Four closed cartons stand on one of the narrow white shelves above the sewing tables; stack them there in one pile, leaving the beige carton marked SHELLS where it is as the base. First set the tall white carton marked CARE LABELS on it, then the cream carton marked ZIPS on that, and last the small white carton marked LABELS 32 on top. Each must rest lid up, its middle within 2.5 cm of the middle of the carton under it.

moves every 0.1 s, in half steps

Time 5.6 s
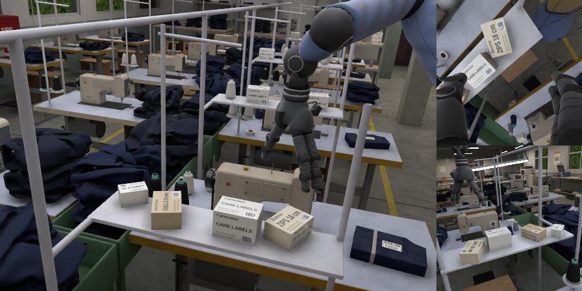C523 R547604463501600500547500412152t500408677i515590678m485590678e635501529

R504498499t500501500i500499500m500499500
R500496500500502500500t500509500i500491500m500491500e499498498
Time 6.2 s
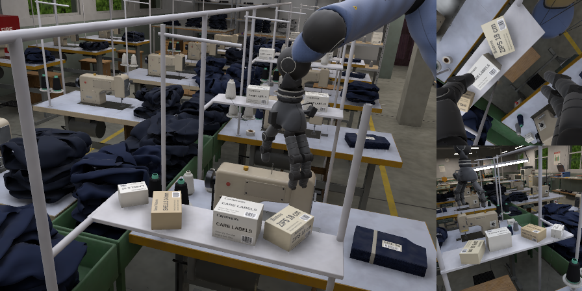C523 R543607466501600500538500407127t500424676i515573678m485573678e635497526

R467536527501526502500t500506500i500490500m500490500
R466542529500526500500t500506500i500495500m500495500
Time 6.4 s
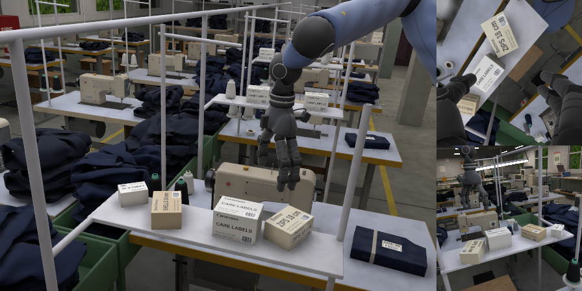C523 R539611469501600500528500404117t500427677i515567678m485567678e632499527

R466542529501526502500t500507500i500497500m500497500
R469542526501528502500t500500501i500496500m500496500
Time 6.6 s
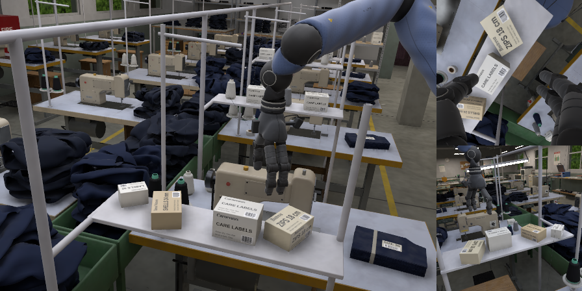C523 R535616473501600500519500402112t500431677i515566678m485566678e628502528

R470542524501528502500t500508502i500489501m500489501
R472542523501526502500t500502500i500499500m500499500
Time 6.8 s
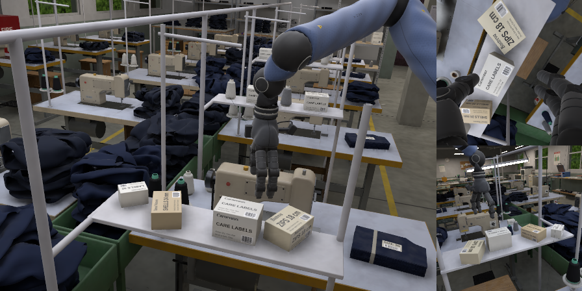C523 R532621475501600500509499400104t500434678i515560678m485560678e625505529

R472542523501526502500t500509499i500495500m500495500
R472542523501528502500t500499499i500505500m500505500
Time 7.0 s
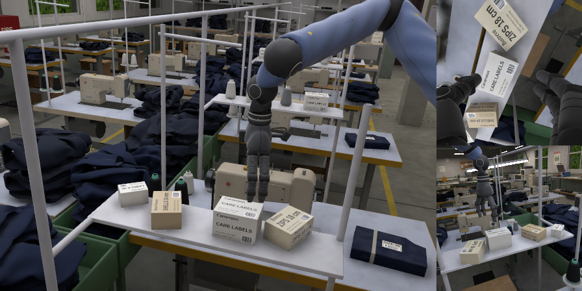C523 R528626478501600499499499400100t500437677i515560678m485560678e622509531

R474542522501528502500t500498499i500504500m500504500
R476538522501526502500
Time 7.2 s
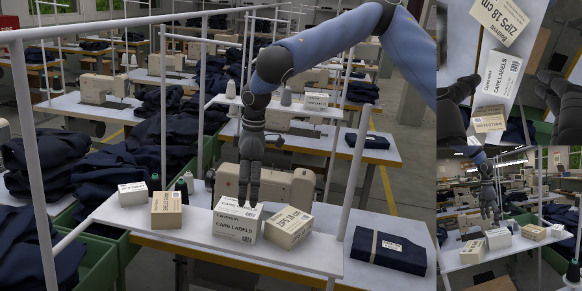C523 R525631480501600499488500401106t500435677i515563678m485563678e619512532

R477534519501524502500
R478528516501522502500
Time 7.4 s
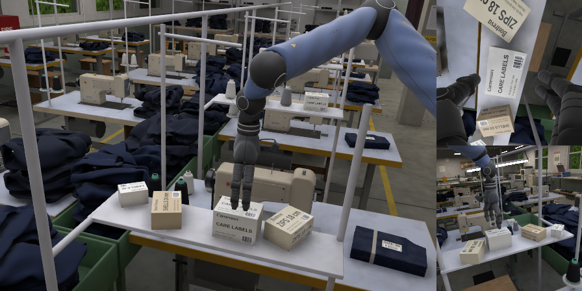C523 R523635483501600499480500402108t500434676i515564678m485564678e616515533

R482522515501520502500
R487516511501514502500
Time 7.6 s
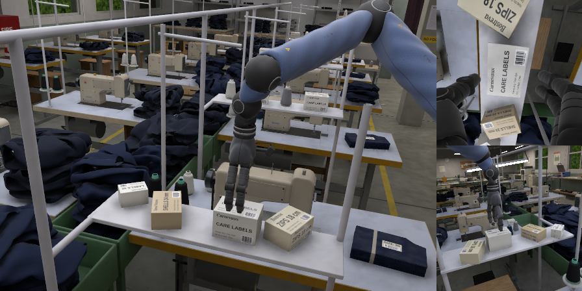C523 R521637484500600500473500404108t500434676i515564678m485564678e614518534

R492512507501510502500
R499508503
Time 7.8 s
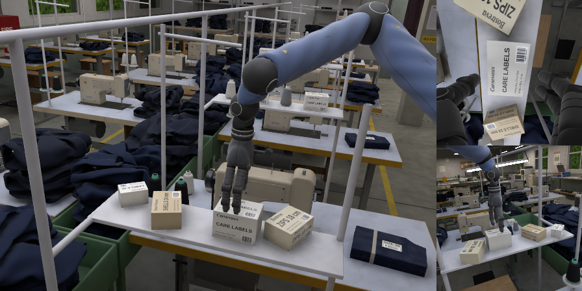C523 R520639485500600500470500405108t500434676i515564678m485564678e613519534

hold
hold
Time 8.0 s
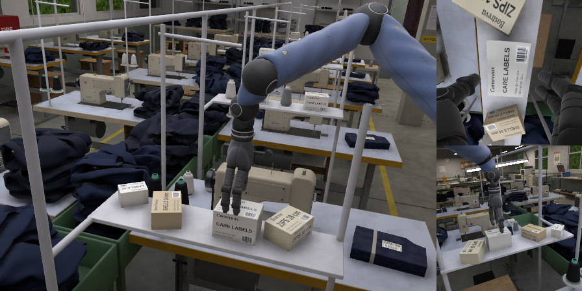C523 R520639485500600500470500405108t500434676i515564678m485564678e613519535

R502496499
hold
hold
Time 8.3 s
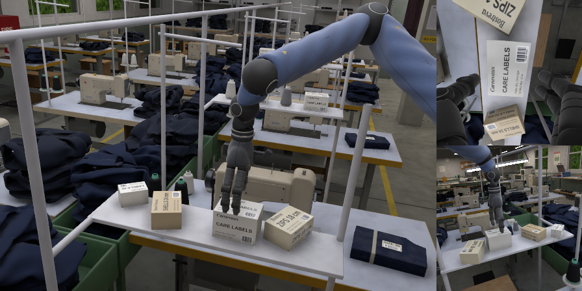C523 R519639485500600500470500405108t500434676i515564678m485564678e613519535

R504494499
hold
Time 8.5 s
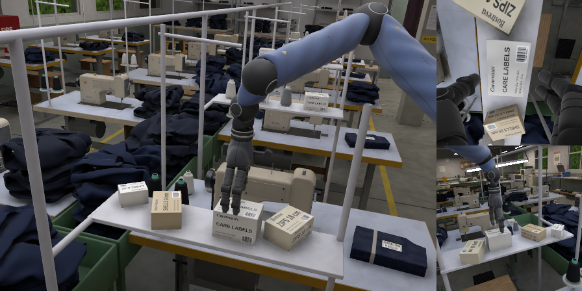C523 R519639485500600500470500405108t500434676i515564678m485564678e613519535

R506494498
hold
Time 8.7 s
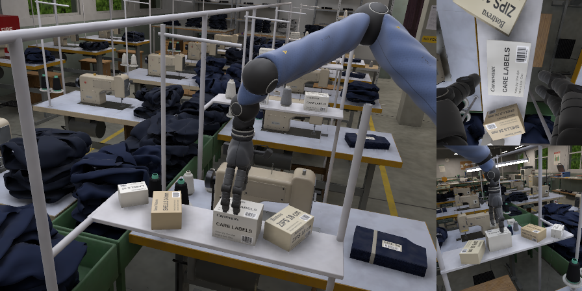C523 R520639485500600500470500405108t500434676i515564678m485564678e613519535

hold
R507506502500502500500
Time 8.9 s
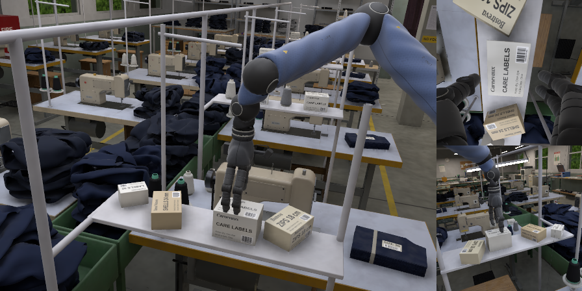C523 R520639485500600500470500405108t500434676i515564678m485564678e613519535

R510518503e495510504
R510534503
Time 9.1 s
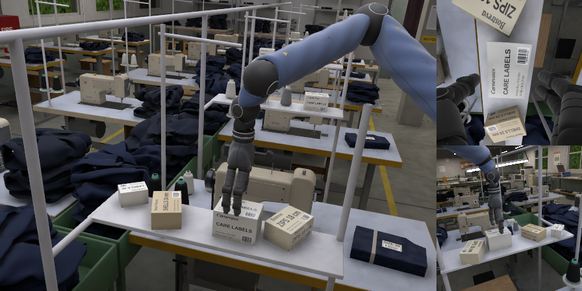C523 R520641485500600500469500405108t500434676i515564678m485564678e613520535

R509544501
R507546502
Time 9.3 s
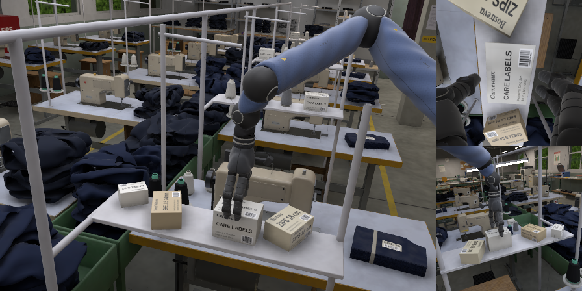C523 R521646486500600500469500405108t500434676i515564678m485564678e612522536

R504538501
R504528499
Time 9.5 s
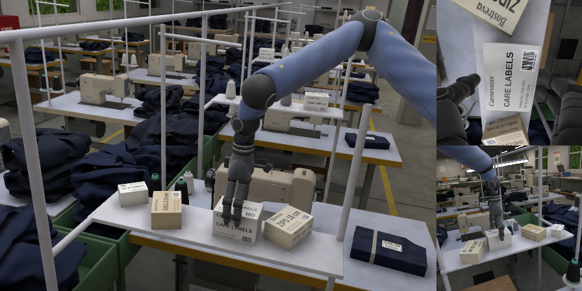C523 R521650486500600500469500405108t500434676i515564678m485564678e611525537

R503518497
R503508497
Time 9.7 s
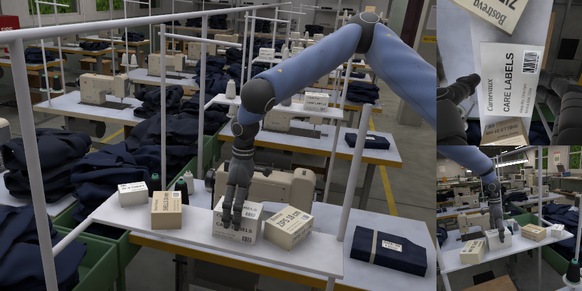C523 R521653486500600500469500405108t500434676i515564678m485564678e610526537

hold
hold
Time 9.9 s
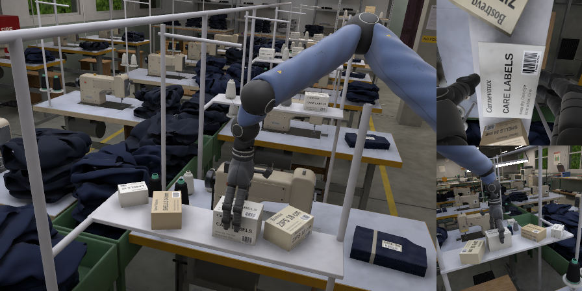C523 R521653486500600500469500405108t500434676i515564678m485564678e610527538

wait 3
R504496499
hold
hold
Rt500507500i500497500m500497500
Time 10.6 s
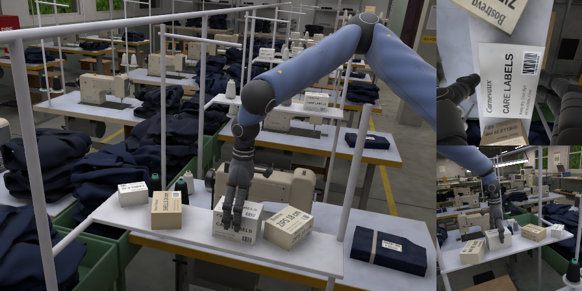C523 R521653486500600500469500405107t500434676i515564678m485564678e610527538

Rt500515500i500489500m500489500
Rt500513500i500489500m500489500
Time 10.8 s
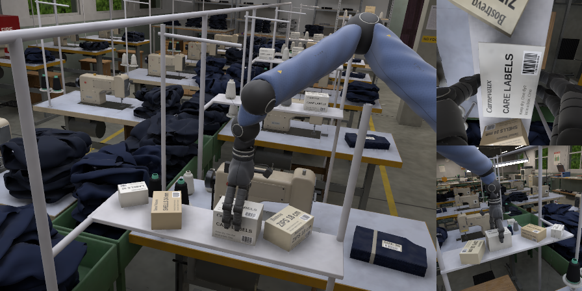C523 R521653486500600500469500405091t500444677i515558678m485558678e610527538

Rt500507500i500489500m500489500
Rt500491500i500495500m500495500
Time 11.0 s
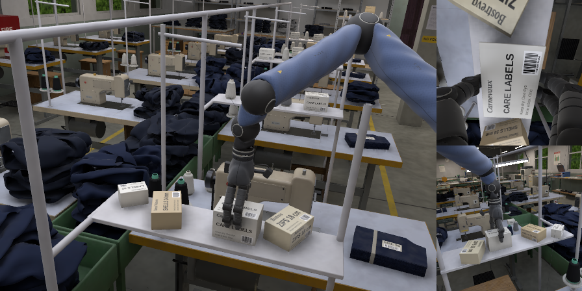C523 R521653486500600500469500405087t500445677i515554678m485554678e610527538

Rt500499501
Rt500510499i500492499m500492499
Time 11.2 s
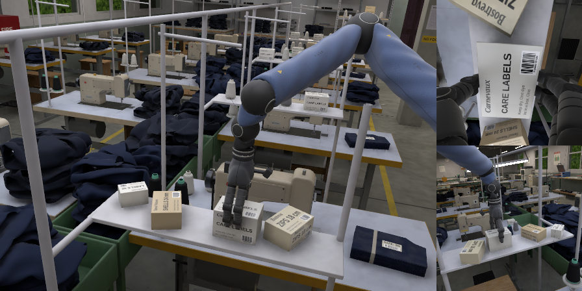C523 R521653486500600500469500405088t500442677i515552678m485552678e610527538

Rt500519499i500487499m500487499
R504494499i500487499m500487499
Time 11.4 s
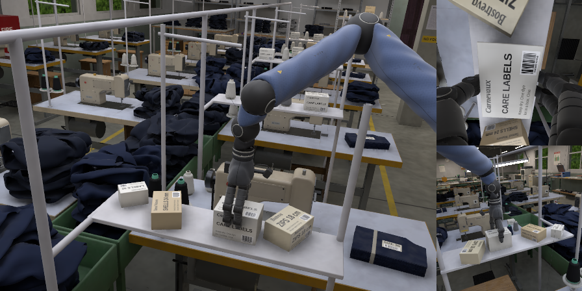C523 R521653486500600500469500405084t500444677i515551678m485551678e610527538

R500480500500496500500t500521498i500481498m500481498
R494464500500490500500
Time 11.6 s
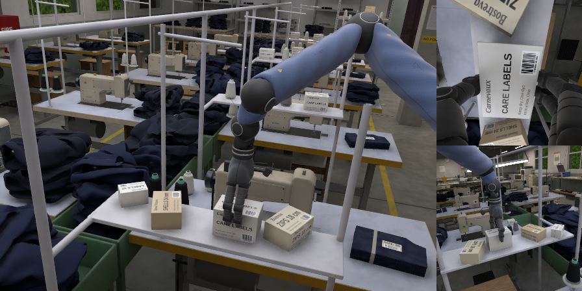C523 R521652486500600500471500404083t500444677i515550678m485550678e610526537

R484456504500480500500
R477454506500472500500
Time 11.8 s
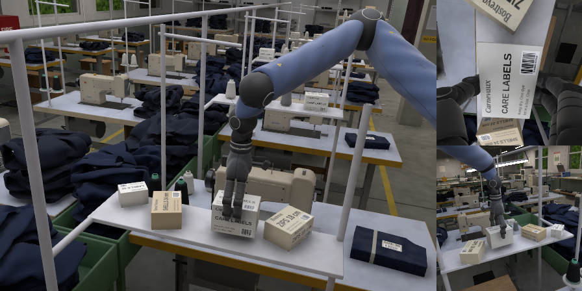C523 R519647487500600500480500402083t500444677i515550678m485550678e611524536

R469458509500466500500
R466464511503464501500
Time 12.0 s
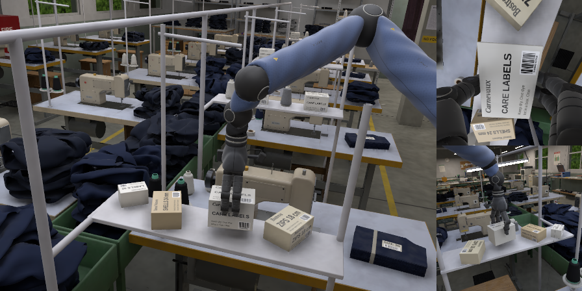C523 R515644488500600500492500400083t500444677i515550678m485550678e610521534

R461466510503462501500
R457462511500462500500e475474467
